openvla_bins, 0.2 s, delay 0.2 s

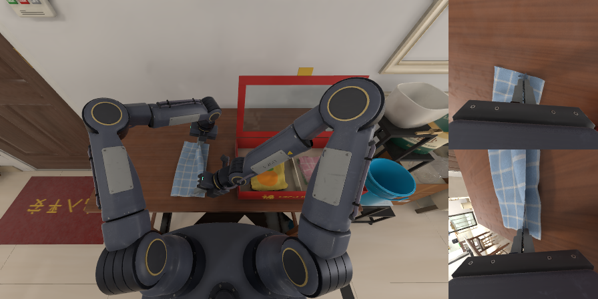R -102 161 651, -68 42 60, 73 40 56, 2. L -113 -31 789, -27 51 81, 96 16 22, 2. Base. Head 0 54. Camera 650, 0 -58 -81

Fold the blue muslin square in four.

129 128 128 128 132 125 32 128 128 128 128 130 126 55 128 128 128 128 128
